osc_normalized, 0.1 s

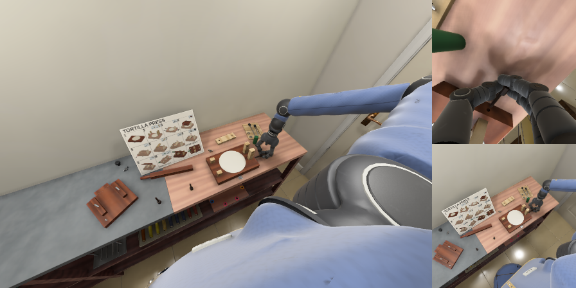R 486 -626 908, 0 11 -99, -92 -38 -5, 0, tips 0 -13 175, 15 -3 172, -15 17 179. Base. Head -30 49. Camera 122 -50 1701, 57 -32 -75, -50 -87 0

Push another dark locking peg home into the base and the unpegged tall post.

[0.006, 0.006, 0.007, 0.013, -0.006, 0.014, 1.00, 0.000, 0.000, 0.000, 0.000, 0.000, 0.000, 0.000, 0.000, 0.000, 0.000, 0.000, 0.000, 0.000, 0.000]
